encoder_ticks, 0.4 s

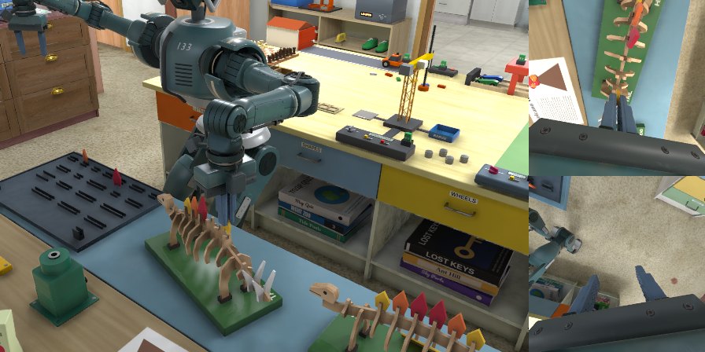R joints 125 82 -98 96 -82 115 -30, 367 -480 280, 0 1 -100, 71 -71 -1, 61. L joints 121 78 -114 65 -87 98 -109, 409 619 197, 0 0 -100, -100 8 0, 4. Torso joints 309. Base. Camera 906 1267 745, -59 -64 -49, -75 67 3
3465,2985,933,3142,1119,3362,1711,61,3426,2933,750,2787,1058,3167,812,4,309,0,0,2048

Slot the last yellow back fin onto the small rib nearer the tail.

3465,2985,933,3142,1119,3362,1712,61,3406,2940,747,2795,1062,3144,813,0,309,0,0,2048
